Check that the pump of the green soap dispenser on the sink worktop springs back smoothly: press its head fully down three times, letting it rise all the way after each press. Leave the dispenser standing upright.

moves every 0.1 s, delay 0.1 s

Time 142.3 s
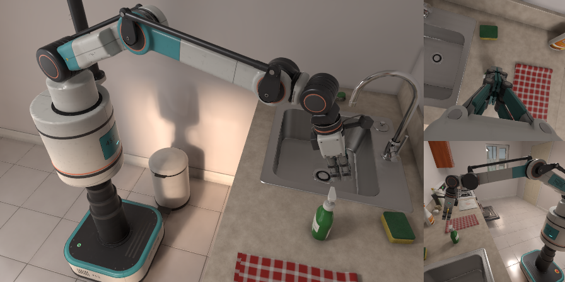C541 R586653393540591488471500404000e455582461

R503516496
R502519496
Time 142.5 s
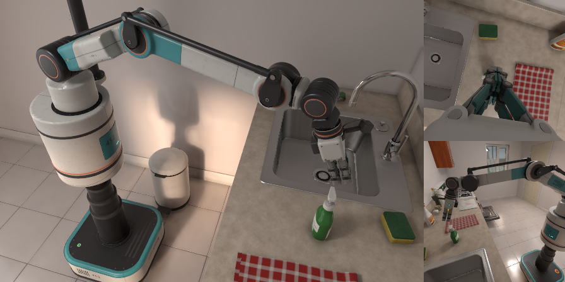C541 R587657391540591488471500404000e456586460

R501518497
R500515498
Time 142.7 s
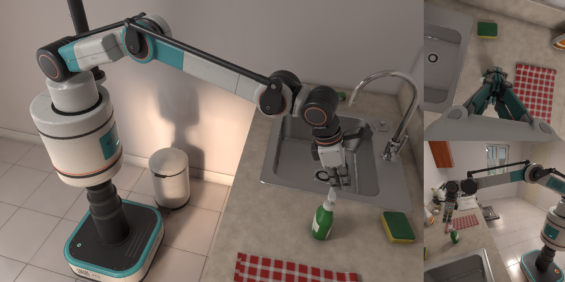C541 R588662391540591488471500404000e457589459

R500514500
R500514501
